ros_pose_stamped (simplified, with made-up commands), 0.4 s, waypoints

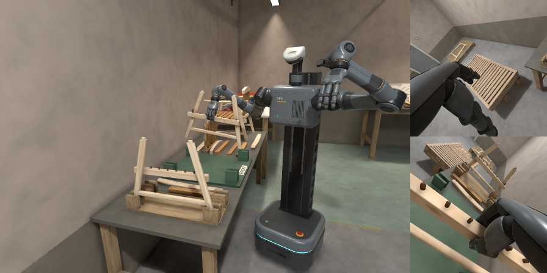R 158 -572 329, 5 -11 -99, 94 33 1, 19, tips 17 27 124, 25 63 125, 6 63 124, -14 63 121. L 530 293 549, 0 0 -100, -100 0 0, 96, tips 17 13 122, 29 -106 123, 6 -107 125, -18 -107 121. Base. Camera 1582 531 703, -74 -62 -27, -63 77 -4
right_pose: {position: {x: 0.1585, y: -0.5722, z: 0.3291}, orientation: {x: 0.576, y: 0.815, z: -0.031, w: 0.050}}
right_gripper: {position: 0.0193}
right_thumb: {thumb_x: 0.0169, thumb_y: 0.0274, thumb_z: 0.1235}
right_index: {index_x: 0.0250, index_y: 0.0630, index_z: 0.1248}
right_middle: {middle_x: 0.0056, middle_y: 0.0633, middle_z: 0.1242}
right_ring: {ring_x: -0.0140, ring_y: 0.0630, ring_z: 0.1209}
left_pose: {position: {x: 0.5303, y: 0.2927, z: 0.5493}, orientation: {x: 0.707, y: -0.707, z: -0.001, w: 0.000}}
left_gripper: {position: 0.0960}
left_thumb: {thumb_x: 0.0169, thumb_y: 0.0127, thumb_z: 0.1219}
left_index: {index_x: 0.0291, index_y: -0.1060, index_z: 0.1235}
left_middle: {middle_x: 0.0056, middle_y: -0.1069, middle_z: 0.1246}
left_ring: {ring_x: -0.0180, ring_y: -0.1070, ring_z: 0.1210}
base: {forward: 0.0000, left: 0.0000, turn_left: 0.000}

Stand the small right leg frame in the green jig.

right_pose: {position: {x: 0.1399, y: -0.5791, z: 0.3270}, orientation: {x: 0.576, y: 0.815, z: -0.035, w: 0.052}}
right_gripper: {position: 0.0047}
right_thumb: {thumb_x: 0.0231, thumb_y: 0.0735, thumb_z: 0.0989}
right_index: {index_x: 0.0230, index_y: 0.0354, index_z: 0.1124}
right_middle: {middle_x: 0.0056, middle_y: 0.0501, middle_z: 0.1190}
right_ring: {ring_x: -0.0131, ring_y: 0.0561, ring_z: 0.1184}
left_pose: {position: {x: 0.5306, y: 0.2937, z: 0.5489}, orientation: {x: 0.707, y: -0.707, z: 0.000, w: 0.000}}
